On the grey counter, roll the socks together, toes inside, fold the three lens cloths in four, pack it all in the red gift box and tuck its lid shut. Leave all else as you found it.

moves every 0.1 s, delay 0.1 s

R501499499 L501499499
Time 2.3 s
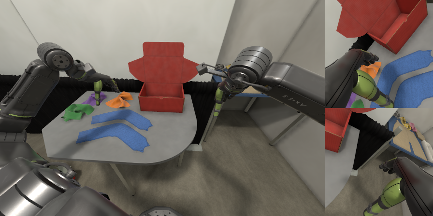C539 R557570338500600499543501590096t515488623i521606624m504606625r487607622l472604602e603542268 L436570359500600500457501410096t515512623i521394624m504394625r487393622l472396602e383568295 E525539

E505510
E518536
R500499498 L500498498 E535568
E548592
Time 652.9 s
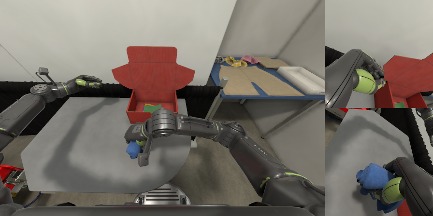C548 R475611299500600499405500532014t516534624i521563625m504564625r487560622l473562609e566595301 L414586377595526517518500402003t515462624i521443625m504444625r488443621l472441609e376575269 E500548

R507475521500496500500
R509478527500495500500
R510480532500495500500
R511485534500495501500i500495499m500498499l500499500
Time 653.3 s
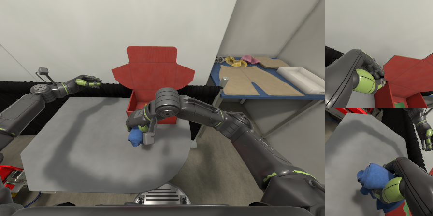C548 R477600308500600500403500526012t516535624i521562625m504563625r487560622l473561609e568587306 L414586377595526517518500402003t515462624i521443625m504444625r488443621l472441609e376575269 E500548

R510490534500495500500
R510495534500496500500
R509498533500497500500
R509499533501497500500
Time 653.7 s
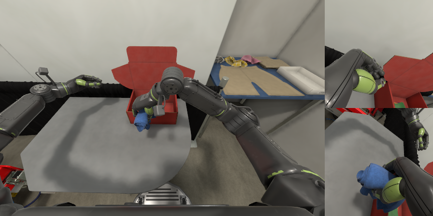C548 R482596325500600499402500519012t516535624i521562625m504563624r487560622l472560609e571581307 L414586377595526517518500402003t515462624i521443625m504444625r488443621l472441609e376575269 E500548

R509499534501496500500
R508499535500496500500r500498500
R508499535500497500500
R507499534501497500500
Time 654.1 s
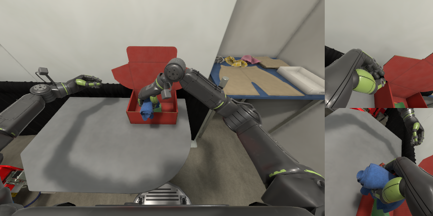C548 R485596338500600499401500514012t516535624i521562625m504563624r487559622l472560609e570579308 L414586377595526517518500402003t515462624i521443625m504444625r488443621l472441609e376575268 E500548

R507500534501497500500
R507501533
R506503532500498500500
R505509532500498500500
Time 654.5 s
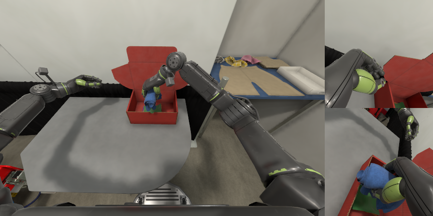C548 R488596353500600499401500510012t516535624i521562625m504563624r487559622l472560609e566575310 L414586377595526517518499402003t515462624i521443625m504444625r488443621l472441609e376575268 E500548

R505512530501498500500
R504511524501498500500
R503507516
R502503507
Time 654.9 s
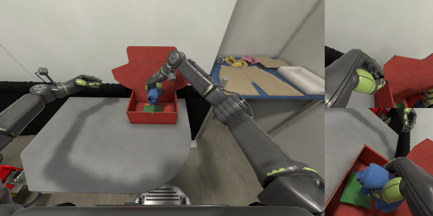C548 R489601366500600499400500507012t516535624i521562625m504563624r487559622l472560609e559572312 L414586377595526517518499402003t515462624i521443625m504444625r488443621l472441609e376575268 E500548

hold
R501499499
hold
hold
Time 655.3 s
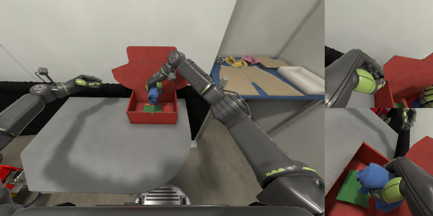C548 R490602369500600500400500507012t516535624i521562625m504563624r487559622l472560609e557571312 L414586377595526517518500402003t515462624i521443625m504444625r488443621l472441609e376575268 E500548

hold
hold
hold
hold
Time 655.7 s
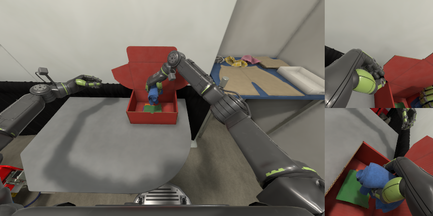C548 R490602369500600500400500507012t516535624i521562625m504563624r487559622l472560609e557571312 L414586377595526517518499402003t515462624i521443625m504444625r488443621l472441609e376575268 E500548

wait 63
R503502499
R505506499
R507510500
R507512500
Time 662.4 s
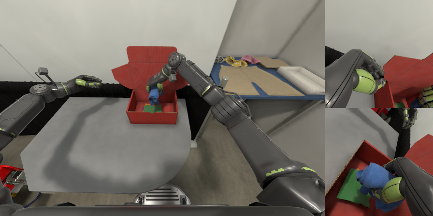C548 R491604369500600500400500507012t516535624i521562625m504563624r487559622l472560609e558572312 L414586377595526517518500402003t515462624i521443625m504444625r488443621l472441609e376575268 E500548

R506514500
R505514500
R504514501
R503514501
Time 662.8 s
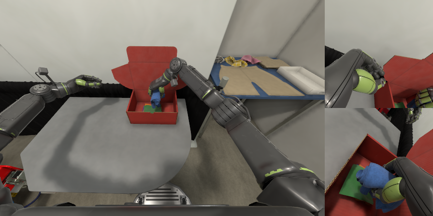C548 R493611369500600500400500507012t516535624i521562625m504563624r487559622l472560609e559575311 L414586377595526517518500402003t515462624i521443625m504444625r488443621l472441609e376575268 E500548

R502515500
R501515500
R500514500
R500514499
